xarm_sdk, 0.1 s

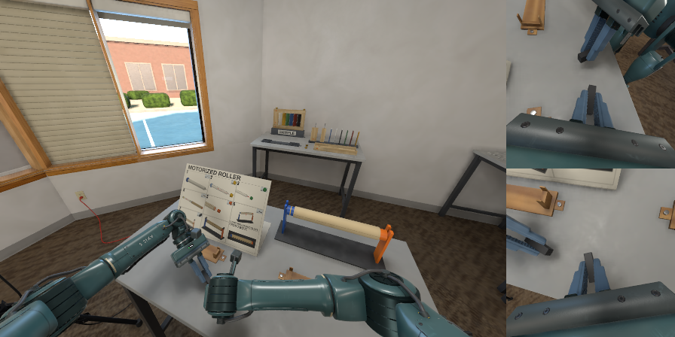R 381 120 43, 42 9 -90, 19 -98 -1, 13. L 424 219 44, -40 -61 -68, -83 56 -1, 13. Base. Camera 120 14 608, 88 14 -45, 15 -99 0
right.set_servo_cartesian([381.1, 119.7, 42.9, -179.5, -25.3, 10.9])
right.set_gripper_position(98)
left.set_servo_cartesian([424.0, 219.0, 44.2, -178.9, -46.9, -124.6])
left.set_gripper_position(98)
base.move(0.0, 0.0, 0.0)

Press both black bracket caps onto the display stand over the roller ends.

right.set_servo_cartesian([393.4, 84.6, 64.2, -179.6, -25.3, 9.1])
right.set_gripper_position(0)
left.set_servo_cartesian([435.9, 198.9, 65.9, -178.9, -46.9, -117.2])
left.set_gripper_position(7)
